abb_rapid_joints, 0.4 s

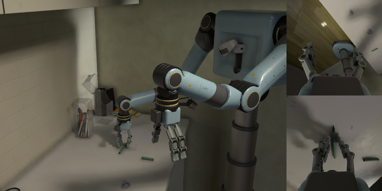R joints 17 16 65 15 -82 128, 457 -377 17, 1 0 -100, -71 71 -1, 30. L joints 53 0 62 0 -115 0, 614 241 313, 0 0 -100, 0 -100 0, 104. Torso joints 569. Camera 1078 919 755, -47 -83 -31, -87 49 0
T_ROB_R: MoveAbsJ [17.4,15.5,65.2,14.9,-82.4,128.4], vmax, fine, tool0;
T_ROB_R: g_MoveTo 29.8;
T_ROB_L: MoveAbsJ [53.1,0.0,62.0,0.0,-114.7,0.0], vmax, fine, tool0;
T_ROB_L: g_MoveTo 104.0;
Set_torso [569.4];

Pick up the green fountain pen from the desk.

T_ROB_R: MoveAbsJ [17.7,15.4,63.7,14.8,-81.3,128.1], vmax, fine, tool0;
